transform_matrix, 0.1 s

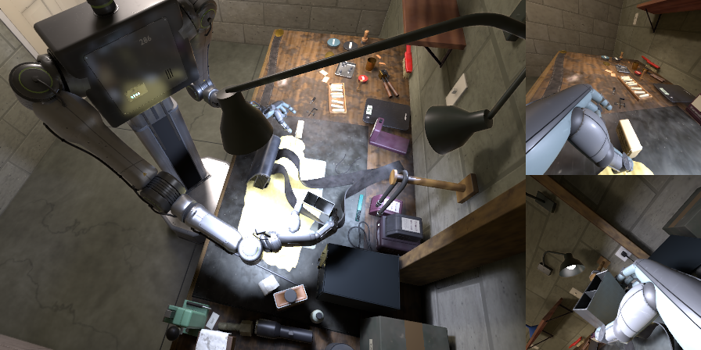R 773 156 1097, -31 95 0, 95 31 0, 80, tips 18 3 148, 25 101 149, 5 101 149, -15 101 145, -33 100 130. L 334 475 876, 57 42 -71, 59 -81 0, 70, tips 18 4 148, 17 -116 149, 8 -52 88, -12 -48 78, -26 -47 70. Camera 937 -168 1886, -40 30 -87, 66 75 -5
right matrix: -0.003 0.951 -0.308 0.773 -0.001 0.308 0.951 0.156 1.000 0.003 0.000 1.097; gripper: 0.080; thumb: 0.018 0.003 0.148; index: 0.025 0.101 0.149; middle: 0.005 0.101 0.149; ring: -0.015 0.101 0.145; little: -0.033 0.100 0.130
left matrix: 0.573 0.587 0.571 0.334 0.416 -0.809 0.415 0.475 0.706 -0.001 -0.708 0.876; gripper: 0.070; thumb: 0.018 0.004 0.148; index: 0.017 -0.116 0.149; middle: 0.008 -0.052 0.088; ring: -0.012 -0.048 0.078; little: -0.026 -0.047 0.070

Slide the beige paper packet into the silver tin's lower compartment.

right matrix: -0.003 0.951 -0.308 0.773 -0.002 0.308 0.951 0.156 1.000 0.003 0.001 1.097; gripper: 0.066; thumb: 0.018 0.024 0.148; index: 0.025 0.091 0.148; middle: 0.005 0.096 0.148; ring: -0.015 0.098 0.145
left matrix: 0.570 0.594 0.567 0.340 0.421 -0.804 0.420 0.477 0.705 -0.001 -0.709 0.873; gripper: 0.068; thumb: 0.018 0.002 0.148; index: 0.018 -0.114 0.149; middle: 0.008 -0.052 0.087; ring: -0.012 -0.048 0.079; little: -0.025 -0.047 0.070
